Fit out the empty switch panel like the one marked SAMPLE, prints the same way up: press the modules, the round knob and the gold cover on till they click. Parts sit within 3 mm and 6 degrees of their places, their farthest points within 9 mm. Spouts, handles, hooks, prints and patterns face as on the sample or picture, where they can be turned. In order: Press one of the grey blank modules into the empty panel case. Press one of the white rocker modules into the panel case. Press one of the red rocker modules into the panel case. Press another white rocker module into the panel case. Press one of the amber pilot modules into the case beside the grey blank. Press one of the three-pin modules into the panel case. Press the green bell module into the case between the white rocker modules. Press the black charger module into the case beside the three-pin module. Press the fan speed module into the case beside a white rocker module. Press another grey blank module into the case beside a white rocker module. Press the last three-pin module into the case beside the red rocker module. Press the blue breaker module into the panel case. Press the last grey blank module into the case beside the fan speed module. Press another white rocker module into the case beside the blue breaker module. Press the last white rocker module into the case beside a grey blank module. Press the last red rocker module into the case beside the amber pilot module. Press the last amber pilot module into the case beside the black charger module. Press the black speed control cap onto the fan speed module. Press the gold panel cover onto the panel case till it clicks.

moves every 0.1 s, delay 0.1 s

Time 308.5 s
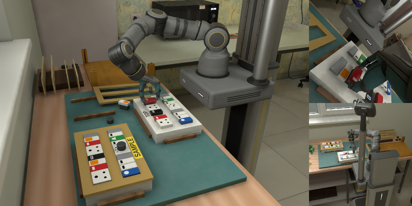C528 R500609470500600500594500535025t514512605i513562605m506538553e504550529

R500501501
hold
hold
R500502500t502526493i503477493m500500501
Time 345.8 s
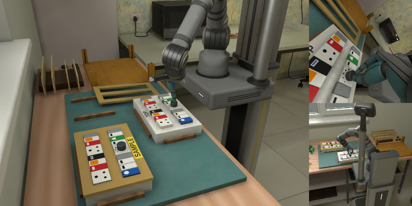C528 R521605463512599502490499599000t513531604i514545605m505537562e556512491

R501499501498492510500t500500501m500500501
R500500501499494507500m500500501
R500502501
R499505500
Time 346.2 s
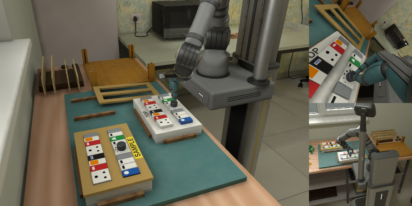C528 R521605463501600500481500598000t513532605i514547605m505537563e559511493

R499509501
R499511501
R499513501
R499516501
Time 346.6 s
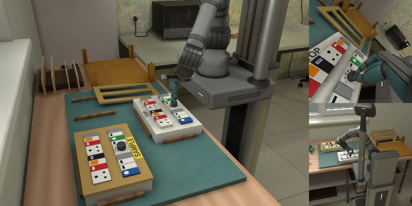C528 R521606463499600500480500598000t513532605i514546605m505537562e559511492

hold
R500514501
R500506501i499501501
R500498501
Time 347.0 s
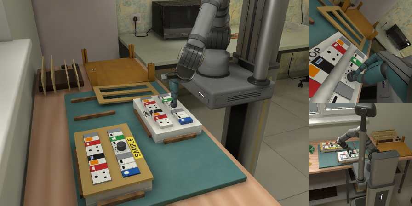C528 R521606463499600500480500598000t513532605i514546605m505537562e559511492

R500496501
Rt500501499
Rt500501500
hold
